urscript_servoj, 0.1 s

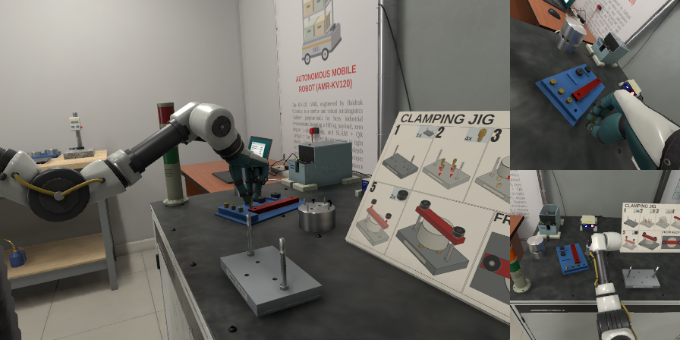R joints 47 9 72 20 -79 -23, 667 -266 60, 8 -3 -100, 93 36 7, 2, tips 15 38 124, 25 56 126, 6 55 125, -10 42 56, -22 41 51. Torso joints 362. Base. Camera 218 -944 282, 56 81 -19, 81 -58 -6
servoj([0.8262, 0.1500, 1.2616, 0.3452, -1.3824, -0.4001])
rq_move(249)
set_thumb([0.015, 0.038, 0.124])
set_index([0.025, 0.056, 0.126])
set_middle([0.006, 0.055, 0.125])
set_ring([-0.010, 0.042, 0.056])
set_little([-0.022, 0.041, 0.051])
set_torso([0.362])
set_base([0.000, 0.000, 0.0000])

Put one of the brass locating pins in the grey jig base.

servoj([0.8061, 0.2994, 1.3286, 0.5474, -1.4627, -0.4866])
rq_move(255)
set_thumb([0.017, 0.051, 0.120])
set_index([0.022, 0.046, 0.122])
set_middle([0.006, 0.050, 0.122])
set_ring([-0.010, 0.043, 0.056])
set_little([-0.021, 0.041, 0.051])
set_base([0.000, 0.000, 0.0006])
